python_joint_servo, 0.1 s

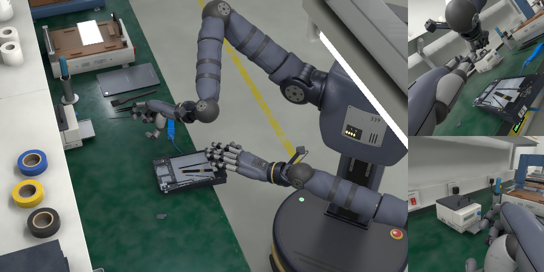R joints -1 124 -10 122 49 -92 158, 430 -595 945, 49 -50 -71, -36 -86 36, 31, tips 15 15 108, 16 79 109, 7 43 75, -10 40 66, -21 39 59. L joints 84 2 -85 91 79 -21 5, 419 -296 887, 3 -61 -79, -3 79 -61, 28, tips 56 -104 75, 27 -144 97, 4 -149 108, -18 -145 98, -40 -123 85. Torso joints 482. Camera 1495 156 2207, -63 -32 -71, -44 90 -1
right.servo_j([-0.019, 2.162, -0.174, 2.125, 0.864, -1.601, 2.763])
right.gripper.move(0.031)
right.move_thumb(0.015, 0.015, 0.108)
right.move_index(0.016, 0.079, 0.109)
right.move_middle(0.007, 0.043, 0.075)
right.move_ring(-0.010, 0.040, 0.066)
right.move_little(-0.021, 0.039, 0.059)
left.servo_j([1.470, 0.029, -1.476, 1.593, 1.385, -0.363, 0.081])
left.gripper.move(0.028)
left.move_thumb(0.056, -0.104, 0.075)
left.move_index(0.027, -0.144, 0.097)
left.move_middle(0.004, -0.149, 0.108)
left.move_ring(-0.018, -0.145, 0.098)
left.move_little(-0.040, -0.123, 0.085)
torso.move(0.482)

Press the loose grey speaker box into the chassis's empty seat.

right.servo_j([-0.019, 2.161, -0.178, 2.127, 0.856, -1.602, 2.769])
right.gripper.move(0.032)
right.move_thumb(0.016, 0.015, 0.109)
right.move_little(-0.022, 0.040, 0.059)
left.servo_j([1.469, 0.034, -1.473, 1.595, 1.392, -0.362, 0.078])
left.move_middle(0.004, -0.153, 0.101)
left.move_ring(-0.018, -0.145, 0.097)
left.move_little(-0.040, -0.122, 0.085)
